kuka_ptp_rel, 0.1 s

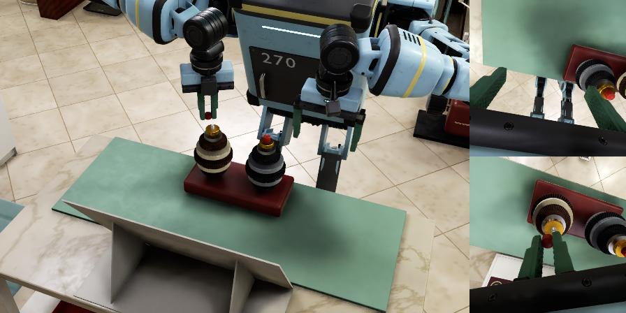R joints 140 34 -102 114 -68 85 47, 409 -123 1088, 0 -1 -100, -50 87 -1, 15. L joints 123 38 -80 110 -75 102 -105, 432 151 1112, 0 -1 -100, 0 -100 1, 110. Torso joints 447. Camera 1331 299 1819, -71 -28 -65, -36 93 0

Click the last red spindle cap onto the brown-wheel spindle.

R: PTP_REL {A1 0.02, A2 -0.15, A3 0.07, A4 0.17, A5 0.04, A6 -0.06, A7 0.31}
R: GRIP(0.0)
L: PTP_REL {A1 -0.01, A2 0.07, A3 0.01, A4 0.06, A5 0.01, A6 -0.01, A7 -0.02}
